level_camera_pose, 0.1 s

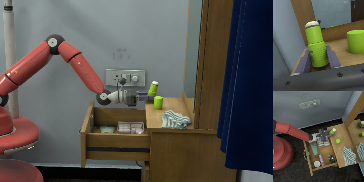R 91 568 1801, 100 -6 0, 0 0 -100, 38. Camera 737, 1 29 96, 100 -3 0
R523642700600494500500500400038

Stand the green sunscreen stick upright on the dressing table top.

R522644700600495500500500400035
